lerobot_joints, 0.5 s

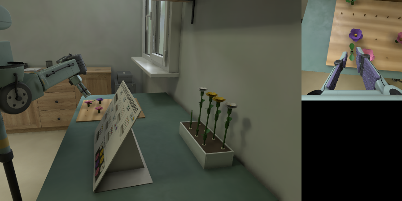R joints -55 101 -103 62 -102 95 111, 405 660 86, 50 4 -86, 8 -100 1, 24. Torso joints 612. Base. Camera 565 -708 465, 20 93 -31, 98 -21 2
{"j1.pos": -55.2, "j2.pos": 100.8, "j3.pos": -103.4, "j4.pos": 61.8, "j5.pos": -102.3, "j6.pos": 94.6, "j7.pos": 110.6, "grip.pos": 20, "t1.pos": 611.6, "forward.pos": 0.0, "left.pos": 0.0, "turn_left.pos": 0.0}

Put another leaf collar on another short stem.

{"j1.pos": -55.0, "j2.pos": 99.8, "j3.pos": -103.9, "j4.pos": 62.3, "j5.pos": -102.9, "j6.pos": 93.6, "j7.pos": 111.3, "grip.pos": 20, "t1.pos": 611.5, "forward.pos": 0.0, "left.pos": 0.2, "turn_left.pos": 0.0}
